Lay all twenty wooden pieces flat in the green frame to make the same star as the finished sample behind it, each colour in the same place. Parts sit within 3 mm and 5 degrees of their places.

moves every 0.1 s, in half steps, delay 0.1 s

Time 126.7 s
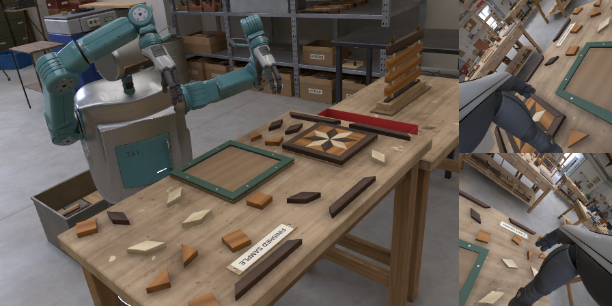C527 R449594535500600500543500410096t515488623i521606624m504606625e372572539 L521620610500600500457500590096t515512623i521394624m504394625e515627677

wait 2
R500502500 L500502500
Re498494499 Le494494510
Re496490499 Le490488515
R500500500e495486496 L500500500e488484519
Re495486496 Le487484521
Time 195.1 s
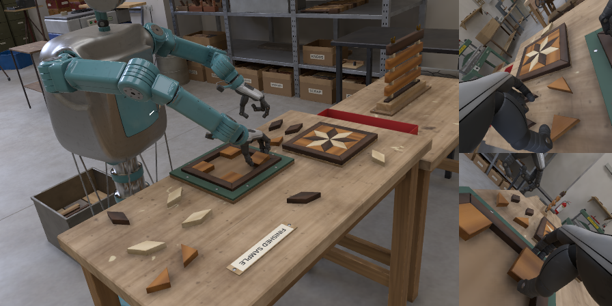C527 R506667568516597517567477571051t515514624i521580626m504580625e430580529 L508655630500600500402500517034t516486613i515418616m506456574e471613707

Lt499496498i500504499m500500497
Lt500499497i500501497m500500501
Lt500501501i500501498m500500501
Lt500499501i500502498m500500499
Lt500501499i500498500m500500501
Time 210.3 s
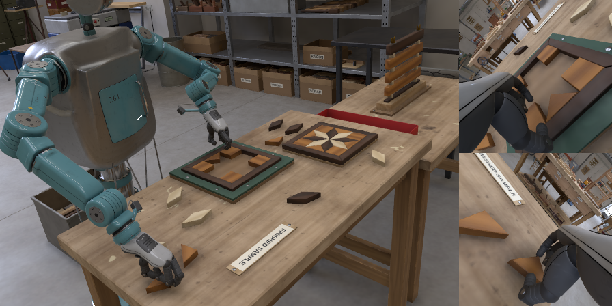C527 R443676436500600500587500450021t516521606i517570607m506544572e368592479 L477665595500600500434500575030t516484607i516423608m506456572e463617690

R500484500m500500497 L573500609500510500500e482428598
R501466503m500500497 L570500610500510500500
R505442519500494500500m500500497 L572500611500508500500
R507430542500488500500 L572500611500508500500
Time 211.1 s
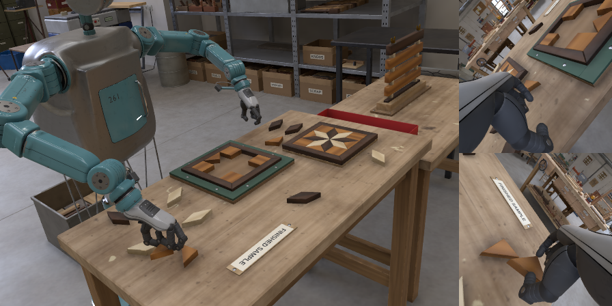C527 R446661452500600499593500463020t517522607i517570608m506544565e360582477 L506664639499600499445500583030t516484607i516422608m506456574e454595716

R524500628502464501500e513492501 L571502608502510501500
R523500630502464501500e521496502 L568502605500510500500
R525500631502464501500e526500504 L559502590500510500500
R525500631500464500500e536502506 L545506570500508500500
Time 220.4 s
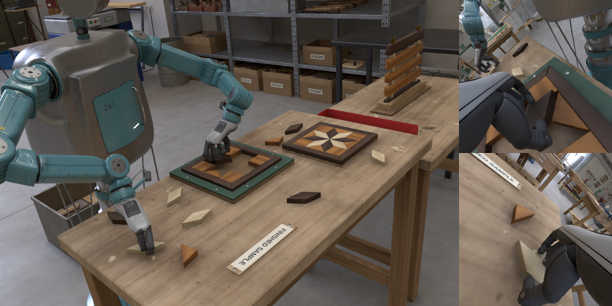C527 R427676469500600501547501412030t516516607i516578608m506543574e357597459 L472668573492599507569500572021t517479607i517430609m506455563e472614651

L495510502
L494506504
L495504502
L496504500
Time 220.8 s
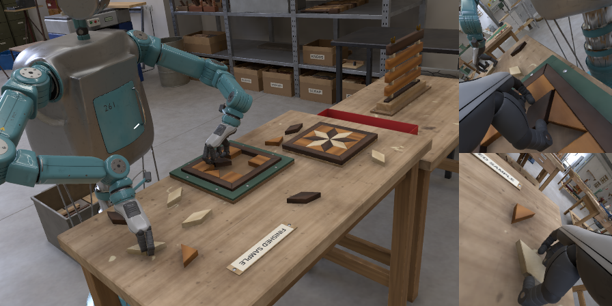C527 R427676469500600501547500412030t516516607i516578608m506543574e356597459 L471670573492599507569500572021t517479607i517430609m506455563e472614652

hold
hold
hold
Rt501505500i501495500 Lt500497499i501504498
Rt501511500i501489500 Lt499500500i500501500
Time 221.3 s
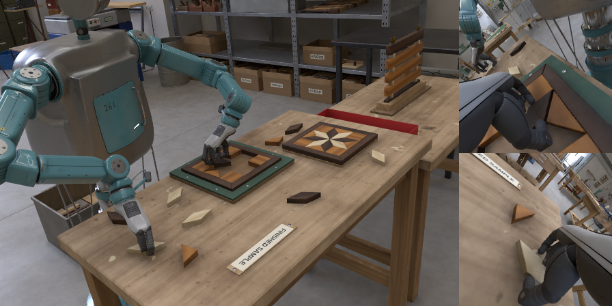C527 R427676469500600501547500412030t516516607i516578608m506543574e356597459 L470671573492599507569500572021t517479607i517430609m506455563e472615652

Rt500502500i500499500 Lt500501500i500499500
Ri500499500 L502496501t500502500i500498500
Rt500498499i500498499 L509482506500496500500t500503500i500497500
Rt501502499i501494499m500500498 L524468516498486499500t499506501i499492499m500501504
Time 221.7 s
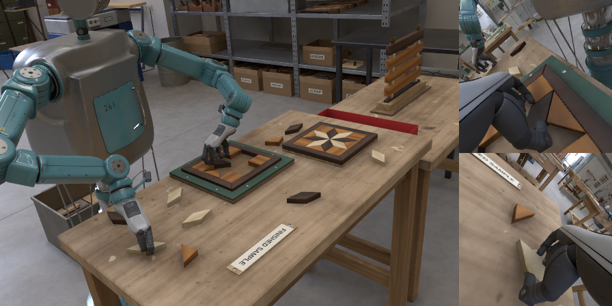C527 R427676469500600501547500412024t516519607i516574608m506543574e356597459 L470670573492599507569500572023t517480607i517428609m506455563e472614652

Rt501505499i501493498m500500497 L553468539499468497500t499504500m500500506
Rt500499500i500499500m500500501 L580478558497450497500i499496499m500500506
Rt500501500i500499500m500500501 L599488570497440497500m500500506
R499498502t500504499i500497499m500500499 L607496573498436495500m500501505
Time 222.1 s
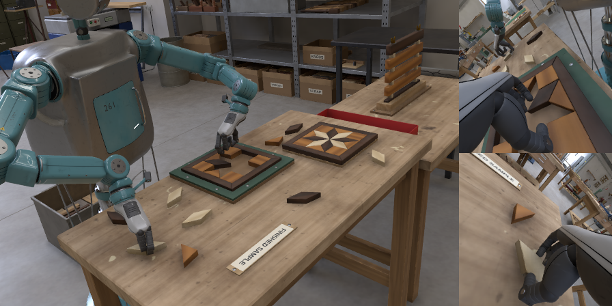C527 R427676469500600501547500412022t516520607i517570608m506543573e356597459 L486664584493600502542501591030t516484607i516422608m506456570e470610666

R500484500t501506498i501495498m500500497 L608500574499434493500m500501504e482474562
R501464503t500503499i500496499m500500497 L608500574500434494500e483474553
R510442517500498500500t500505499i501494498m500500497 L608500574500434494500e485478542
R520434540500496500500t500506499i501493498m500500497 L605502572500436494500e487484532
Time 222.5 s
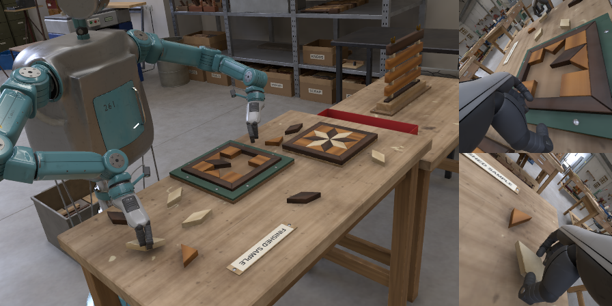C527 R427671470500600501547500412021t517521607i517571608m506543570e356595458 L506664598496600500500500600030t516484607i516422608m506457574e467606675

R536446572500492500500m500500497 L591506562500444494500e492488520
R548470601500490500500t500506498m500500497 L571514548502456494500
R555490615499490502500 L541518527501474496500
R558498618500490500500m500500497 L515518510501490498500
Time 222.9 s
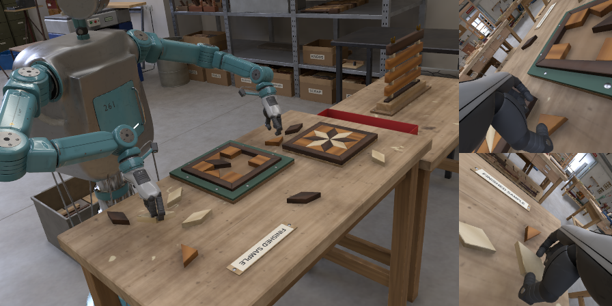C527 R436661490500600500553500415021t517521607i517570608m506544566e372597461 L525666610500600500462500593030t516484607i516422608m506457574e466603680

R557500620500488500500 L504512501
R556500619500488500500e621504559
R557500620500488500500m500501498e628472568
R558498618500490500500e623460581
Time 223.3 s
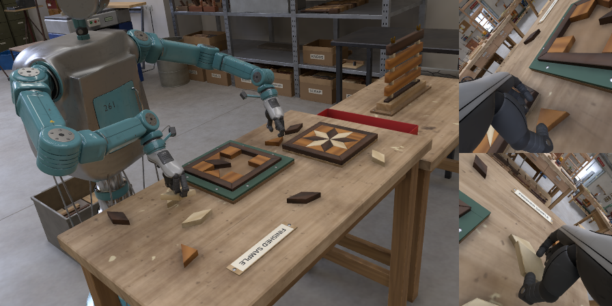C527 R447661512500600500559500420021t517521607i517570608m506544564e391601470 L525668611500600500461500592030t516484607i516422608m506457574e466604680

R556498617502490501500e608464591
R556500617502488501500e589482596
R556500617501488498500
R556500617501488498500
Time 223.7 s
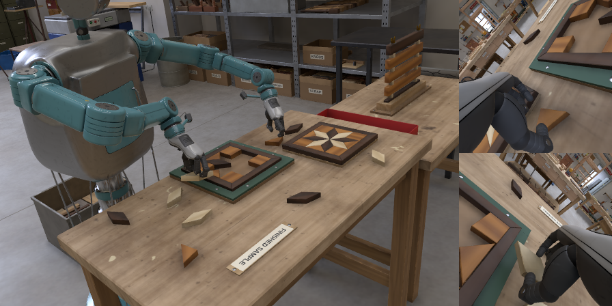C527 R459661537500600500566500424021t517521607i517570608m506545563e414594489 L525668611500600500462500592030t516484607i516422608m506457574e466604680

R553502614500488500500e542524601
R547506603500490500500e522546591
R533518569501492498500e504554564
R518528535e492548536
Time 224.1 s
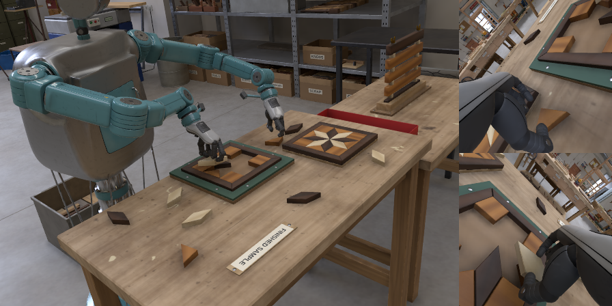C527 R470662560499600500571500430021t517521607i517570608m506545563e423599510 L525668611500600500462500592030t516484607i516422608m506457574e466604680

R506522511e492530514 L498500499
R501510503
hold
hold
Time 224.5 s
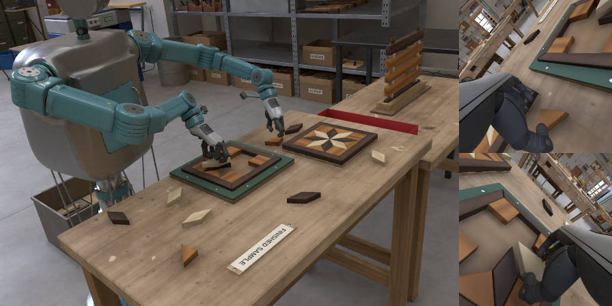C527 R471666563500600500572500430021t517521607i517570608m506545563e422606515 L525668611500600500462500592030t516484607i516422608m506457574e465604680

R503502499506500496500 L500508500
R505502498509502493500 L499518502
R506504496510502491500 L500528500
R505504498507502492500 L502534501
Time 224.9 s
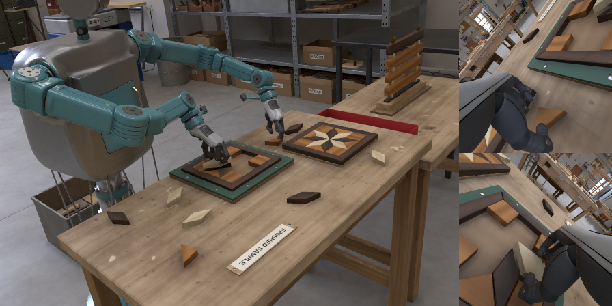C527 R472666563504600504571500430021t517521607i517570608m506545563e421606514 L525670611500600500462500592030t516484607i516422608m506457574e465605679

R503506499504502495500 L500530500
R502506501 L500518500
R500510500503500499500e494512500
R500516500e491520501
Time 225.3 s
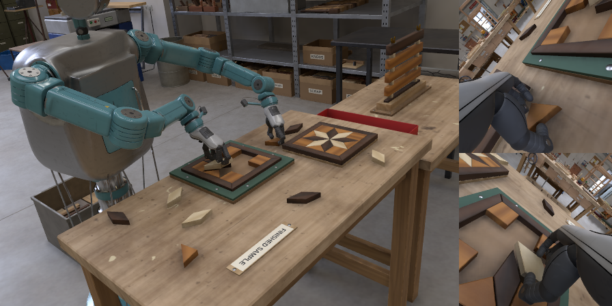C527 R473668563507599508571501429021t517521607i517570608m506545563e420608512 L525676611500600500462500592030t516484607i516422608m506457574e465608678

R498516499e491522501
R496512499500498500500e491520501
R494508500
R494506500500496500500
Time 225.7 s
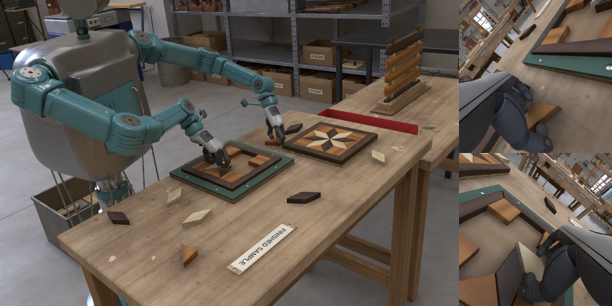C527 R472670563507599508571501430021t517521607i517570608m506545563e419612512 L525676611500600500462500592030t516484607i516422608m506457574e465608678

R496504500
R498502499 L500502500
R497502501
hold
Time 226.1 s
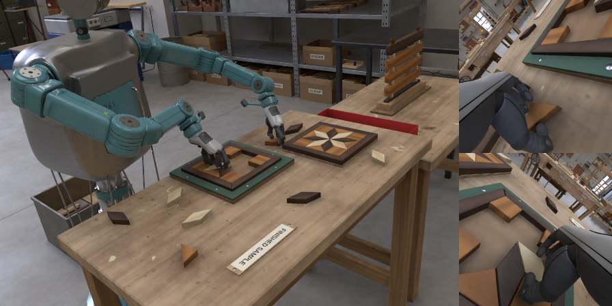C527 R471671563507599508572501431021t517521607i517570608m506545563e418612511 L525676611500600500462500592030t516484607i516422608m506457574e465608678

hold
R500500500
Rt499504498i501495498 Lt500498499i500503500
Rt500501499i501498499 Lt501492499i501508500
Rt500499500i500501500 Lt501495500i500501500
Rt500498500 Lt500497499i500503499m500500499
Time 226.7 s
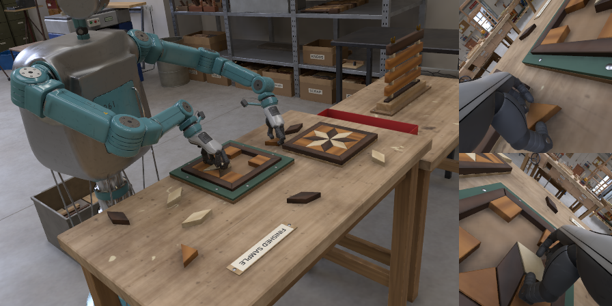C527 R471671563507599508572501431021t517521607i517571608m506545563e418612511 L525676611500600500462500592023t516480606i516427608m506457574e465608678

R498498499t500497500i499502500 Lt501498500i501504500m500500501
R494482493498498499500t499496500i499505500m500500501e506482490
R485468483497498501500t499495501i499507500m500499505e512462477 Li501504500m500500501
R459468458497500503500t499497500m500498507e505448450 Lt500501500i500501500
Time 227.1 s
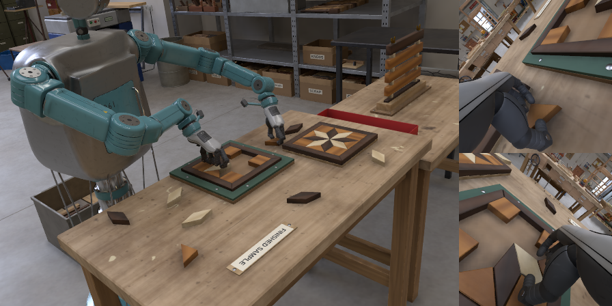C527 R470668561507600507573500432028t516517607i516575608m506544564e419609509 L525676611500600500462500592020t517478607i517429608m506457575e465608678

R434476435496500505500m500499507e486456428 Lt499499499i500502499m500500497
R417486417495500507500m500500506e468472414 Lt499496499i500504498
R409496410493500506500m500501505e465460415 L500498500t500496499m500500497
R409500410493500506500e468442423 L500482500t501494499i501507498m500500497
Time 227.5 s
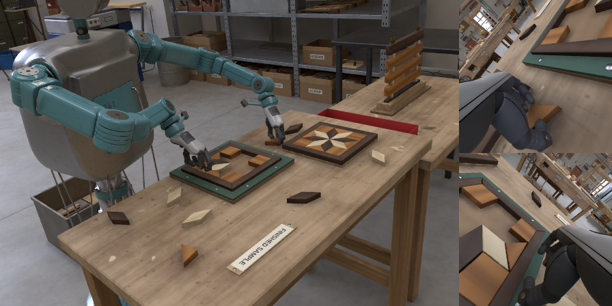C527 R453664545504600504573500432030t516516607i516578608m506543572e414600492 L525676611500600500462500592020t516478606i517429607m506457572e465608678

R414502414493500508500e462452429 L498464499500502500500m500500497
R434512435e463482448 L490442492500512500500t500494498m500500497
R456522459498500506500 L480432479500524500500m500500497
R480520479 L464446462500542500500
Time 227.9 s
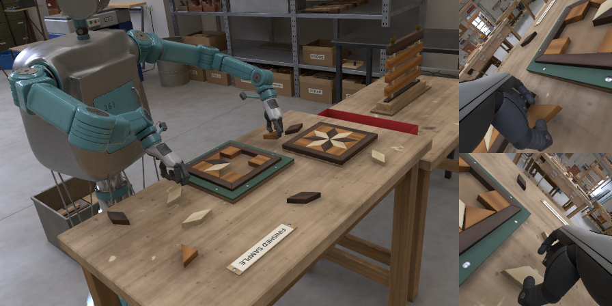C527 R440666532501600501573500432030t516516607i516578608m506544574e408594482 L524667610501600500467500594020t517478607i517429608m506457569e465605679

R494512493 L448470447499560502500m500500497
L440488439499570502500
L438496439500570500500m500500497
L437500438500570500500
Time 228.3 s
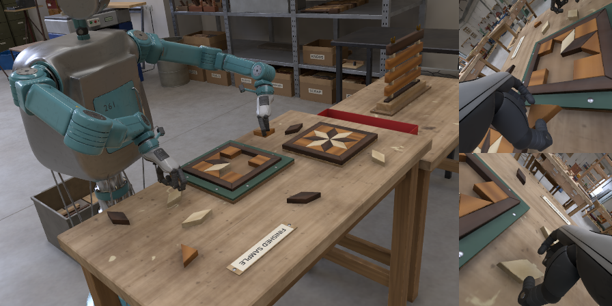C527 R439668530500600500573500432031t516516607i516578608m506544574e406595480 L513661599500600500510500599020t517478607i517429608m506457565e469605674

L438500439500570500500e524506434
L442502440502568501500m500499499
L448506447502560501500
L461520463499542502500
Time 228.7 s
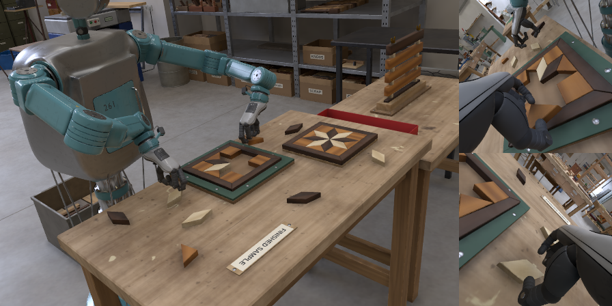C527 R439668530500600500573500432031t516516607i516578608m506544574e406595480 L500661586500600500557500582020t517478607i517429608m506456563e473607661

L480530481499524502500
L492524493500510500500
hold
hold
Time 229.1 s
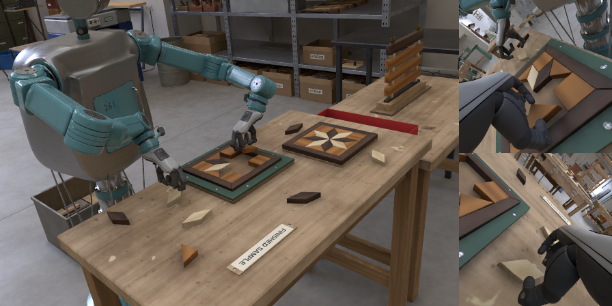C527 R439668530500600500573500432031t516516607i516578608m506544574e406595480 L496666582500600500570500572021t517478607i517429608m506456563e474609653

hold
R500508500 L496502500500510500500
R500518500 L492502499500522500500
R500528500498498499500 L491502496500524500500
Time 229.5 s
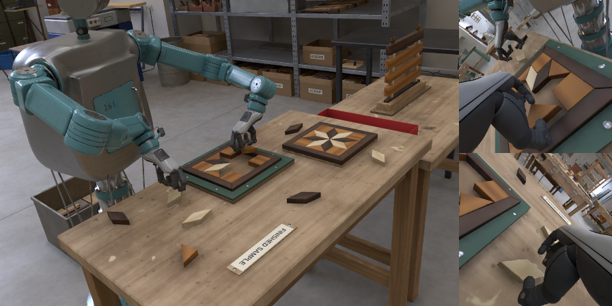C527 R438669530500600500573500432031t516516607i516578608m506544574e406595480 L495666582500600500573500568021t517478607i517429608m506456563e474609652

R500534500 L493502497502520501500
R500528500 L494504498502516501500
R500518500 L496504499500514500500
L496504499500510500500
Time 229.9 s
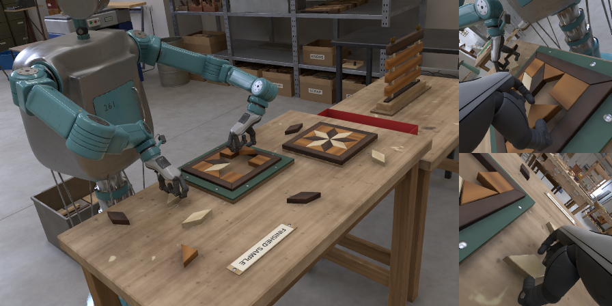C527 R439675530500600499574500432031t516516607i516578608m506544574e406599482 L494666581500600500582500557021t517478607i517429608m506456563e475610648

L498504499
L500510500500502500500
L500514500500500500500
L502514501500494500500
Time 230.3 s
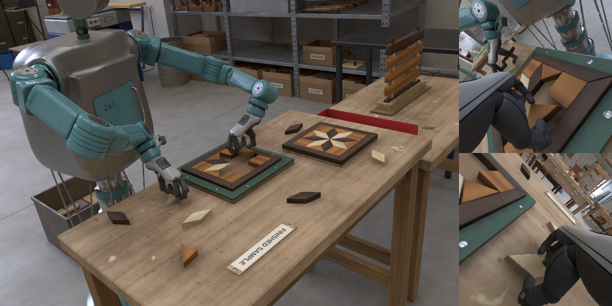C527 R439676530500600499574500433031t516516607i516578608m506544574e406599482 L493668581500600500584500554021t517478607i517429608m506456563e475610646

L507510503500486500500
L510508506500480500500
L510506506500478500500
L507504505500482500500
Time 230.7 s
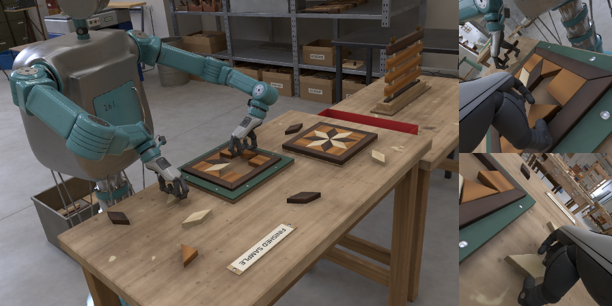C527 R439676530500600500574500433031t516516607i516578608m506544574e406599482 L495670582499600500578500563021t517478607i517429608m506456563e474611648

L506502502500486500500
hold
hold
hold
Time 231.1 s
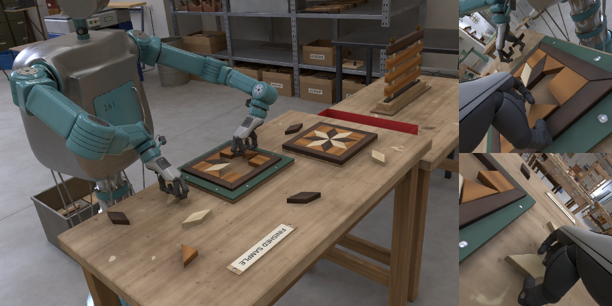C527 R439676530500600499574500433031t516516607i516578608m506544574e406599482 L496671582499600500572500569021t517478607i517429608m506456563e473612650

Rt501505500i501495500 Lt500497499i501504499
Rt502511500i502489500 Lt501500500i500501500
Rt500502499i500498499 Lt500501500i500499500
Rt500499499i500499499 L502498501t500502500i500498500
Ri500498499 L506484507500494500500t499503500i499497500
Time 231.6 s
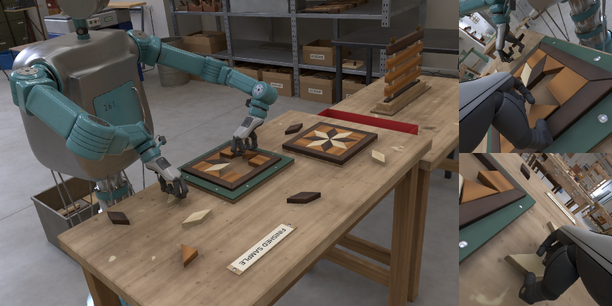C527 R439676530500600499574500433023t516521607i517573608m506544574e406599482 L496671582499600500573500569021t517479607i517429608m506456563e473612650

Rt500502499i501494499m500500498 L514470514500484500500t499506501i499493500m500501504e503482529
Rt500504499i501494499m500500497 L532468534500466500500t499504500i499494499m500500506e501478552
Rt500501501i500501501m500500501 L549476554500448500500m500499507
Ri500499500m500500501 L559488567498436499500m500500506
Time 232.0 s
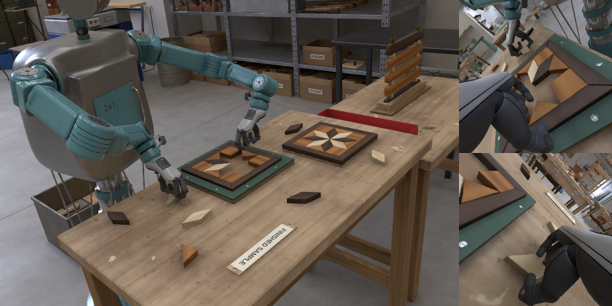C527 R439676530500600500574500433022t516520606i517570607m506544572e406599482 L501665587500600500559500581029t516484607i516422608m506456568e474609656

R500498500t500502499i500497499m500500499 L562496570500430500500m500501505
R500484500t500502499m500500497 L564500571500428500500
R504466501t501503499i501495499m500500497 L567500570500430500500m500500502
R513444516500494500500t501504499m500500497 L566500572501430498500
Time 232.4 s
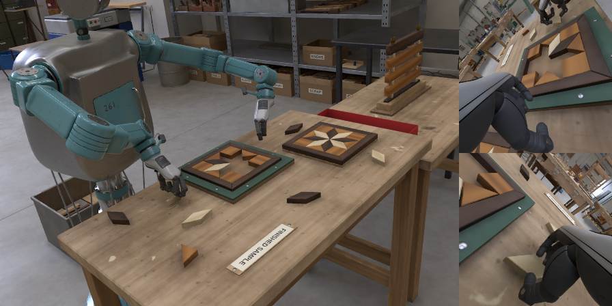C527 R439673530500600500574500433021t516521607i517570607m506544571e406598481 L514664602499600500512500599029t516484607i516422607m506457573e469606672

R527432535500486500500i501494499m500500497 L564500571501430498500
R550446563500472500500t500505498i501493498m500500497 L564500571501430498500e482476540
R568470588500462500500 L564502571500430500500
R580488601500456500500m500500497 L566500572500430500500
